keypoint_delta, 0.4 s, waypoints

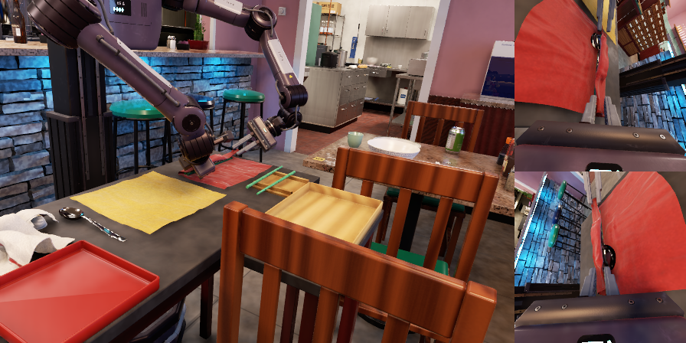R -145 342 1005, -11 53 84, 60 71 -37, 14. L -38 341 1186, -80 52 -30, -60 -71 37, 14. Base. Camera 379, 3 33 94, 100 -8 0

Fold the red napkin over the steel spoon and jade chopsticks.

R499475489528518494536508490 L510476505519518476526508473 B500500500
